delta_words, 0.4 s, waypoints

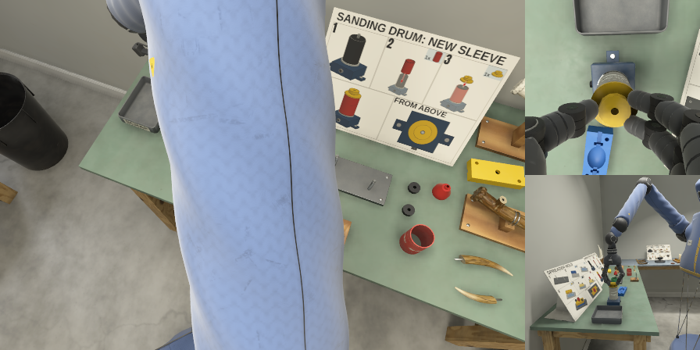R -209 755 534, 1 100 0, 45 0 89, 29, tips 0 -27 177, 15 26 178, -15 24 178. Base. Camera 901, -2 92 40, 100 2 0

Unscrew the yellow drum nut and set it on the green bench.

R away 1 cw 10 open 10t500495500i500504500m500506500 B500500500
